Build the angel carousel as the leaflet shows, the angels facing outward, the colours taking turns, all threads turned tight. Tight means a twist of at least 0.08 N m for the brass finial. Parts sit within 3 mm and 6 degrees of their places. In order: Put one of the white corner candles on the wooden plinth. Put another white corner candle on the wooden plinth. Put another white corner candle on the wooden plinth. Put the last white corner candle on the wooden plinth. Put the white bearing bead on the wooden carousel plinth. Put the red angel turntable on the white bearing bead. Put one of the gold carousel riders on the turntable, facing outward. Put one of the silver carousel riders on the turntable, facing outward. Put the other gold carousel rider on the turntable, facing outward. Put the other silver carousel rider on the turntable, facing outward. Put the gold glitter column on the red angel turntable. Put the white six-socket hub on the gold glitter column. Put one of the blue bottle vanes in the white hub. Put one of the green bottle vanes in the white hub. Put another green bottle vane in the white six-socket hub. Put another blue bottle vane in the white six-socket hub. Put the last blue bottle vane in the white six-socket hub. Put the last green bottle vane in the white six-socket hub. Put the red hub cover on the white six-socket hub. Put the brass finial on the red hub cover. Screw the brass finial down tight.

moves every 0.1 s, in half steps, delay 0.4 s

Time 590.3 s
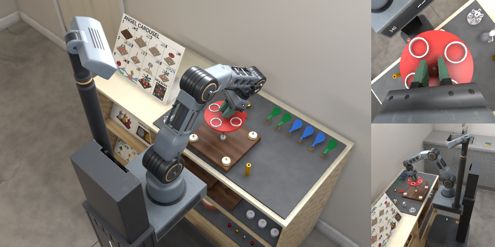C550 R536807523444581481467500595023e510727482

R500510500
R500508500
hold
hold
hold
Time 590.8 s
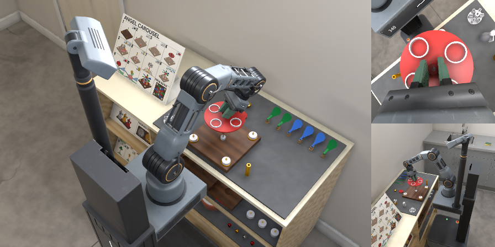C550 R536809523444581481467500595023e510727482

R500516500
R500536500
R500554500
R500564500
R500572500
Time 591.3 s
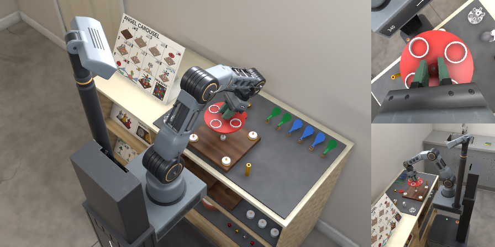C550 R536809523444581481467500595023e511727482

R500572500
R500572500
R500568500
R500556500
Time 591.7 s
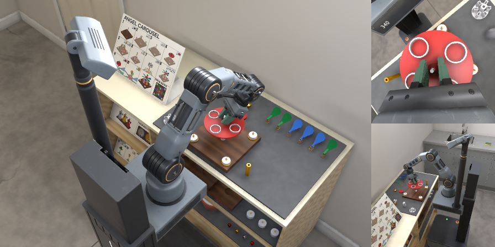C550 R536820523444580481467500595023e514730485

R500540500
R501522498
hold
hold
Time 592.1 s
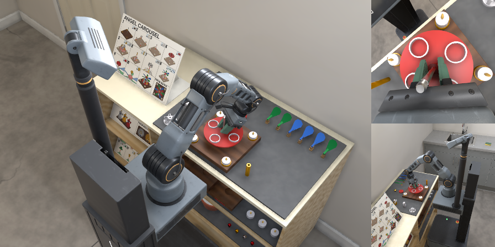C550 R536835523444580481468500595023e519737490

R500498500
R500498500498500499511
hold
R500500500
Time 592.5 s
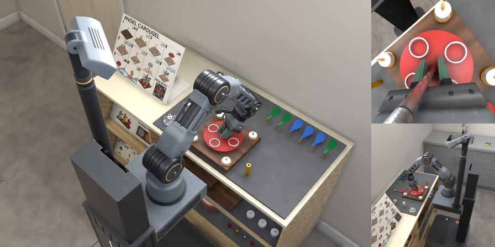C550 R536841523444581481468500595023e521740492

hold
hold
hold
R506482502
R511462504
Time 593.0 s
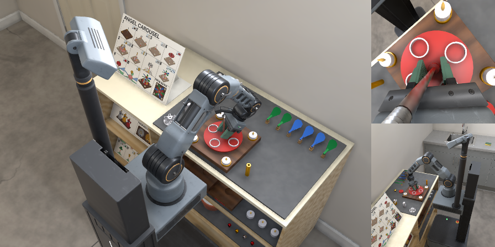C550 R536840523444581480468501595034e521740492

R517444506
R519438507
R523434508
R523436508
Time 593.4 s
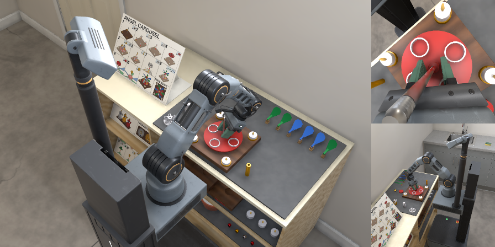C550 R537838523444581480468501595034e521739492

R526438509
R533440514501500496500
R554440528506500483500
R569442546510500472500
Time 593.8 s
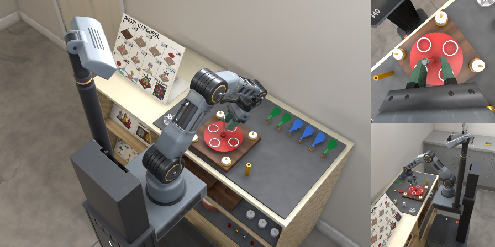C550 R541825525444581480468501595034e519735489

R561454579514498460500
R542472608516498455500
R515488631516498455500
R496498637515500457500
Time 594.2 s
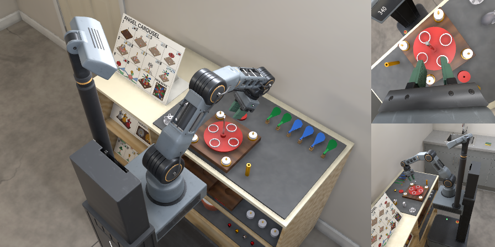C550 R550812529451585483468501595034e518734487

R486504640515500457500
R484504639515500457500
R481510637516498455500
R477520636518498455500
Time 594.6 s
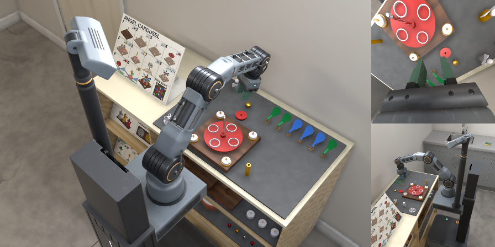C550 R557807552479597492467500594034e515735492

R466534630519498454500
R458550619519500454500
R449566607516500455500
R444576597515498457500
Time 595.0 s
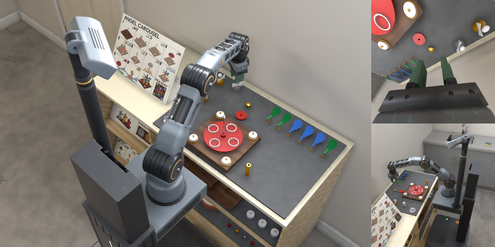C550 R553808580510599502467501594034e509742504

R444578584517498459500
R449570571515498465500
R471556551511498474500
R494542530506498483500
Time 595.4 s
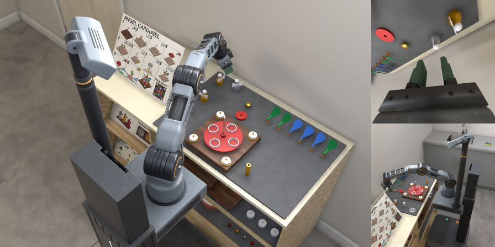C550 R545818603540591513467501594034e501753516

R504524512
hold
hold
hold
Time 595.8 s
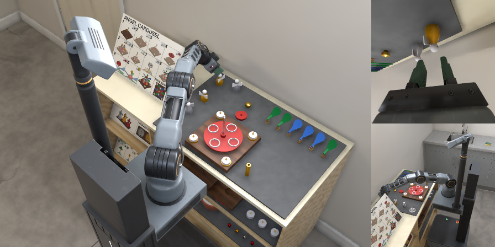C550 R537831616559578521467500594034e493768525

R500500500
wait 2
R509512503
R518526509500498500500
R524534511
R522528510
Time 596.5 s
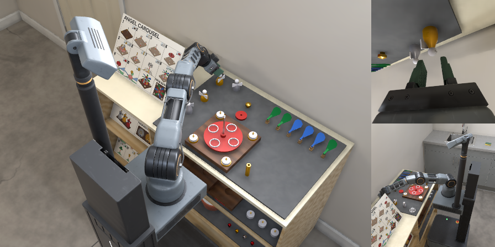C550 R537833617560577521466500594034e493772526

R513516505
hold
hold
R500498500501500498482
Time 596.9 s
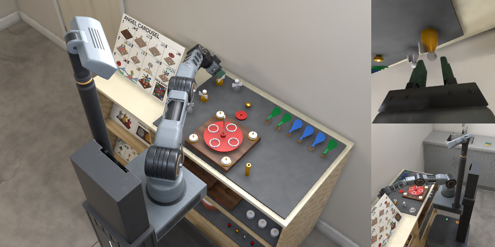C550 R540837619560577522466500594034e494777527

hold
R500500500
hold
hold
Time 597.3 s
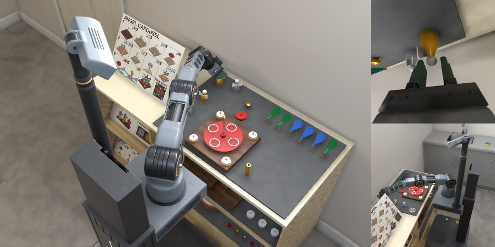C550 R542839619560577522465500594034e495781528

hold
hold
hold
R500500500500500500495
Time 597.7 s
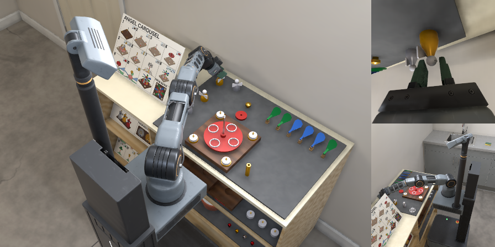C550 R542839619561576522465500594024e495781528

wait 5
R500482500
R499466496
R497452478
R495450456
R491438431499498502500
R486432408499498502500
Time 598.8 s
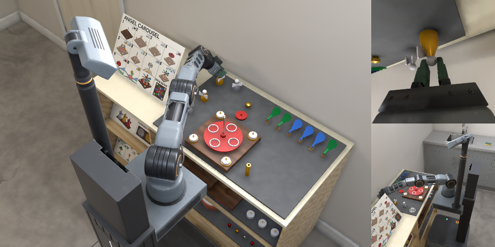C550 R542837619561576522465500594020e495780528

R484434390
R484444379500500500500
R482462372498498499500
R481478368
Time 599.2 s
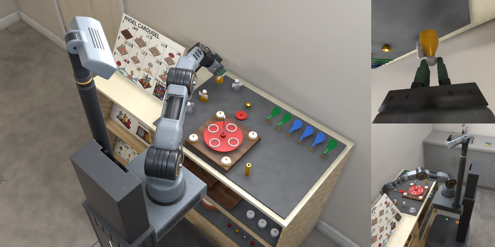C550 R541826609560576523464500593020e494760522

R480492365
R482502366499500502500
R482512366499498502500
R482520366
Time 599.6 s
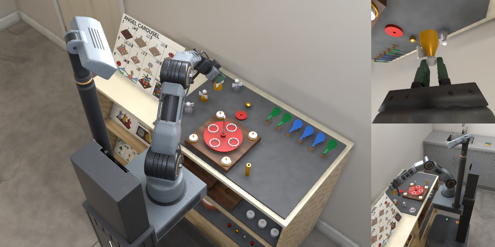C550 R537816583560576524463500593020e491735504

R481526374498498499500
R484528390
R489528424
R496528458
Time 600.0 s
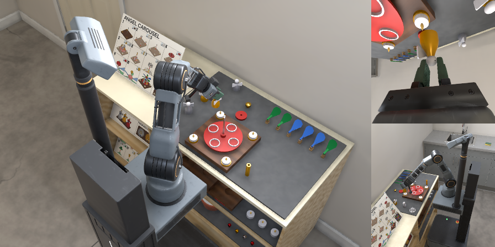C550 R533816556559576525461499592020e488722485

R499520485
hold
hold
R500500500
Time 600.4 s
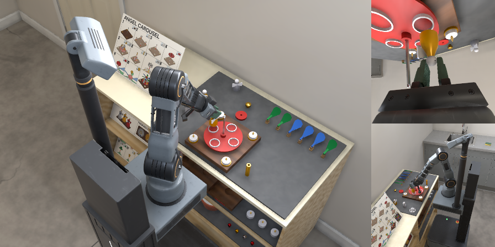C550 R530822536559576526461500592020e485717474

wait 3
R500510500500502500500
R501520498498504499500
R500522500
R500516500
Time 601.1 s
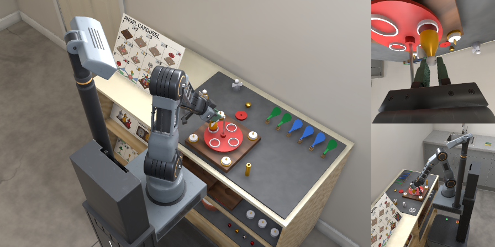C550 R530824535560576525461500592020e486717475

R500510500
hold
hold
hold
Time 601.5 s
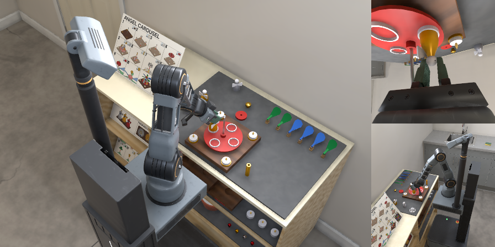C550 R530827535560576523463501593020e487718478

R501500498500500500512
hold
hold
hold
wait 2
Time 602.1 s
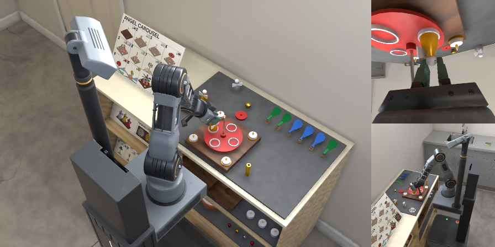C550 R530828535560576523463501593020e487719479

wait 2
R499482502
R496464505499498502500
R483460517495482509500
R470468532488466517500
R459476543484456522500
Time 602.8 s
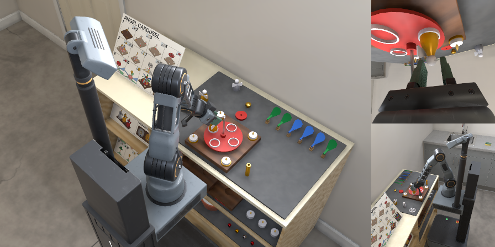C550 R530828534560576523463501593032e487719479

R452488551481454523500
R449498554479454522500
R446504555479452522500
R442514556475446523500
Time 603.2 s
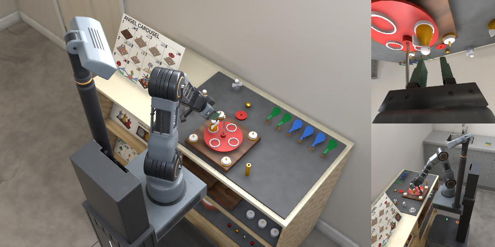C550 R527821538553581527452502588032e485716472

R437524558470438523500
R434540559466434524500
R437556556461432520500
R450564544463438514500
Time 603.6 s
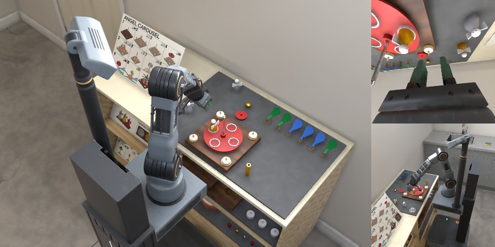C550 R517820549530591528426504567032e485717474

R470558525473456510500
R487540508485476505500
R496518501495490502500
R500506500
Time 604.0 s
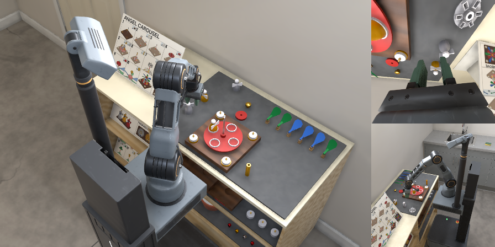C550 R504827560505599513404502527032e487724490

hold
hold
hold
R500510511499500497500
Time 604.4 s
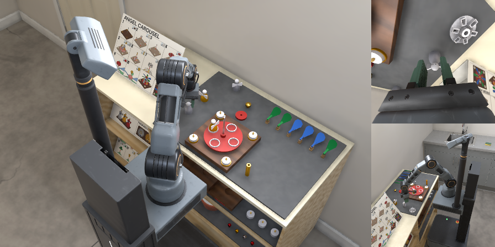C550 R499836564499600500400499505032e488731501

R501522520
R500530517
R502530507
R500518500
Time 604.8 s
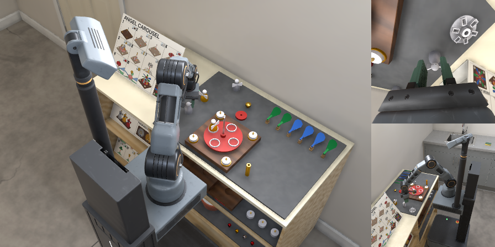C550 R499836564499600500400499505032e488731500

R500508500
hold
R500500500500500500484
hold
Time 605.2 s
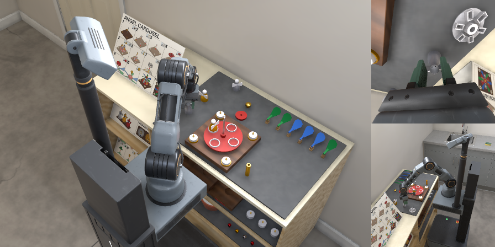C550 R500842567500600499400500505032e488735505

hold
hold
hold
hold
hold
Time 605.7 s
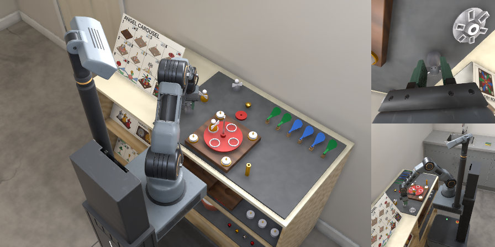C550 R499842567500600500400500505029e488735505

R500500500500500500495
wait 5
R501482498
R499464496500502500500
R495452479500508500500
R490448458500514500500
R484436433500522500500
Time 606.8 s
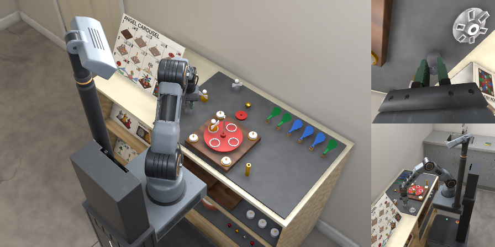C550 R499842567500600499400500505020e488735505

R481428410500528500500
R490430392498534499500
R504444381498536499500
R529466377497536501500
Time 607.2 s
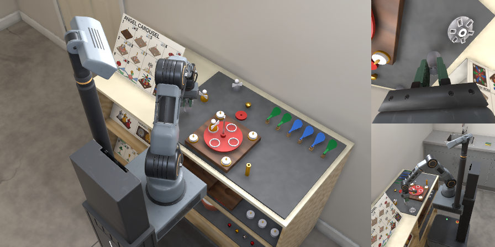C550 R498832561501600500401501512020e487729499

R551488380497536501500
R574506393498536499500
R591518407498536499500
R598524427498532499500
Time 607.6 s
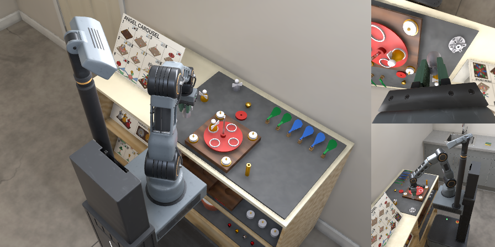C550 R497819538501600500406501535020e483718476

R594528444498528499500
R569530467499520497500
R538528482499514497500
R515518493
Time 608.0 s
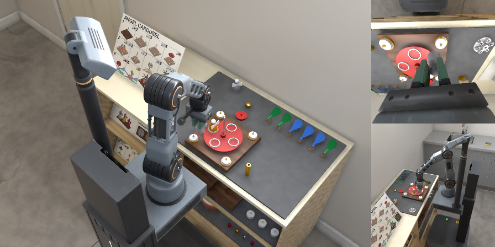C550 R513820517500600500418500558020e483714462

hold
hold
hold
hold
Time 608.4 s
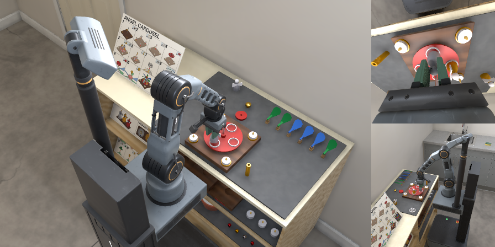C550 R525826511500600499427501568020e489715465

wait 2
R502508501499502502500
R504514501
R503514503
R500510500
R498512499
R500514500
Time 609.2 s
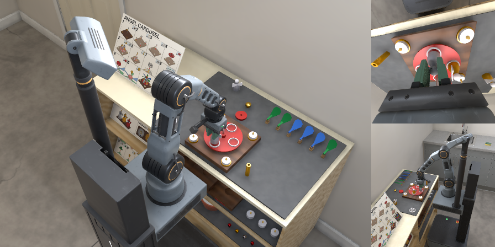C550 R526827511500600499427501568020e490716466

R500510500
hold
hold
hold
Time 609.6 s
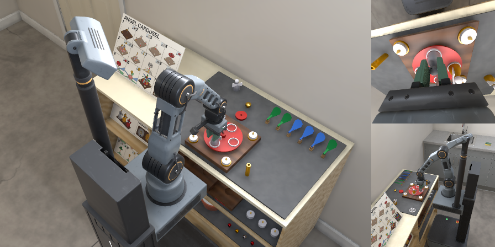C550 R526830511500600499427501569020e491716468

R500500500502500501512
hold
hold
hold
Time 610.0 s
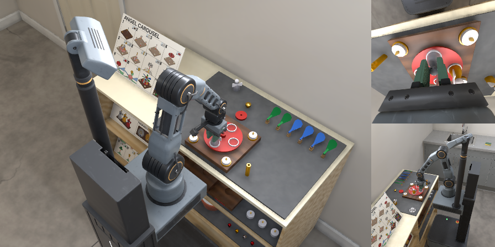C550 R526831511500600499427501569020e492717469

hold
hold
hold
hold
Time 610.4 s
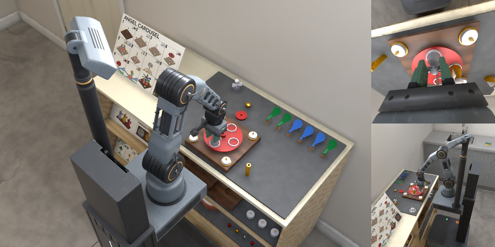C550 R526831511500600499427500569032e492716469

R500482500
R501460503
R501432509501500498500
R500412517501500496500
R498396529503500497500
R496392545506498496500
